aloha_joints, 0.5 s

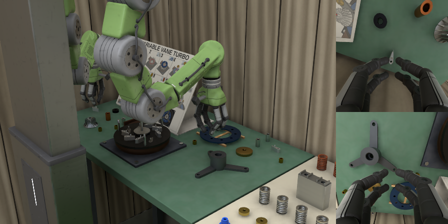R joints -8 -19 31 98 126 141 34, 393 -152 106, 0 0 -100, -17 99 0, 14, tips 19 -15 147, 18 15 147, -18 14 147, -18 -14 146. L joints 48 -13 24 89 133 121 113, 297 468 51, -4 9 -100, -92 -39 0, 12, tips 18 14 147, 18 -14 147, -18 -14 146, -18 14 147. Torso joints 839. Base. Camera -581 -1169 773, 56 72 -40, 78 -62 -3
[0.831, -0.235, 0.426, 1.555, 2.330, 2.107, 1.979, 0.10, 0.018, 0.014, 0.147, 0.018, -0.014, 0.147, -0.018, -0.014, 0.146, -0.018, 0.014, 0.147, -0.143, -0.336, 0.539, 1.709, 2.193, 2.455, 0.591, 0.11, 0.019, -0.015, 0.147, 0.018, 0.015, 0.147, -0.018, 0.014, 0.147, -0.018, -0.014, 0.146, 0.839, 0.000, 0.000, 0.000]

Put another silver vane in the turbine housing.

[0.831, -0.198, 0.350, 1.502, 2.406, 1.970, 2.062, 0.10, 0.018, 0.015, 0.146, 0.018, -0.014, 0.147, -0.018, -0.014, 0.147, -0.018, 0.014, 0.147, -0.143, -0.336, 0.539, 1.709, 2.193, 2.455, 0.591, 0.12, 0.019, -0.015, 0.147, 0.018, 0.015, 0.147, -0.018, 0.014, 0.146, -0.018, -0.015, 0.146, 0.839, 0.000, 0.000, 0.000]
